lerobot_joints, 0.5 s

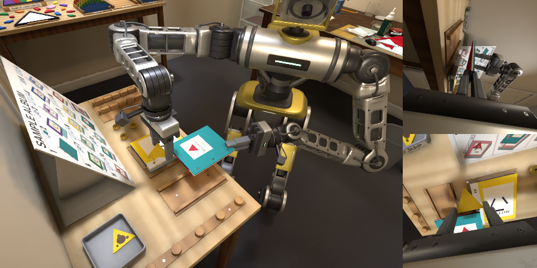R joints 99 63 -92 110 -84 94 -98, 411 -276 99, 1 1 -100, -55 -83 -1, 58. L joints 18 26 -73 129 -34 -32 145, 314 -106 69, 59 -81 0, 0 0 100, 7. Torso joints 287. Base. Camera 796 -59 582, -69 -19 -70, -30 95 4
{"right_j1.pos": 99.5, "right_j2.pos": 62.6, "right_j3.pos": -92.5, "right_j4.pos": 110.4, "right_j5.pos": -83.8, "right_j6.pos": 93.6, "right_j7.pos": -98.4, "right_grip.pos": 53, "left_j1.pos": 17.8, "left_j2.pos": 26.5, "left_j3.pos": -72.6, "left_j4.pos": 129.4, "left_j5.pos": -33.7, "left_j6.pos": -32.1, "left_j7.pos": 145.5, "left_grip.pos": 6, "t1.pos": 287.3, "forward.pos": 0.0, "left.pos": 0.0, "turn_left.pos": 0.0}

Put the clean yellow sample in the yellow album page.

{"right_j1.pos": 96.3, "right_j2.pos": 81.6, "right_j3.pos": -92.7, "right_j4.pos": 127.6, "right_j5.pos": -86.9, "right_j6.pos": 92.2, "right_j7.pos": -100.3, "right_grip.pos": 48, "left_j1.pos": 17.6, "left_j2.pos": 26.4, "left_j3.pos": -72.5, "left_j4.pos": 129.4, "left_j5.pos": -33.9, "left_j6.pos": -31.9, "left_j7.pos": 145.6, "left_grip.pos": 0, "t1.pos": 287.3, "forward.pos": -0.1, "left.pos": 0.0, "turn_left.pos": 0.0}
